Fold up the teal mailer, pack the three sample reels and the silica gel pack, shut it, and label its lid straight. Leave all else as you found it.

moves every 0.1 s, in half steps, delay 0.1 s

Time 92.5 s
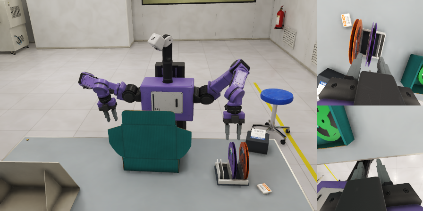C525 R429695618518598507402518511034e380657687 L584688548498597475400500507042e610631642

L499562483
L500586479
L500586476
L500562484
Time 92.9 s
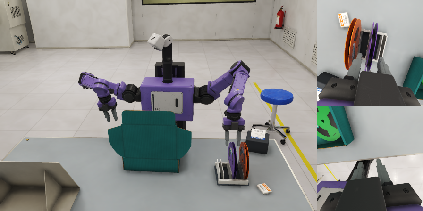C525 R429695618518598507402518511034e380657687 L584697546498597475400500507042e610632639

L499534492
hold
hold
hold
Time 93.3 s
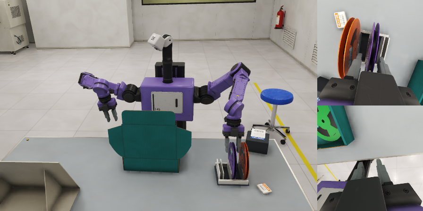C525 R429695618518598507402518511034e380657687 L584703544498597475400500507042e610634636

L500500500500500500460
L500500500500500500460
L500500500500500500466
hold
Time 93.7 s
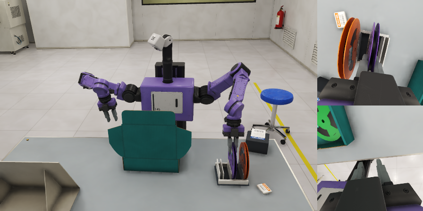C525 R429695618518598507402518511034e380657687 L584703544498597475400500507016e610634636

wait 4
L500470500e502498504
L499438502e496490510
L496396505e490480518
L487370515500500503500e482472521
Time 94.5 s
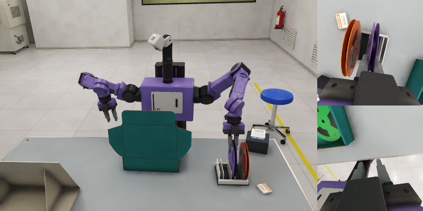C525 R429695618518598507402518511034e380657687 L584698544498597475400500507016e610634637

L460370537508502515500e489474525
L429384563515506532500
L405414587523510544500
L391440603526510552500
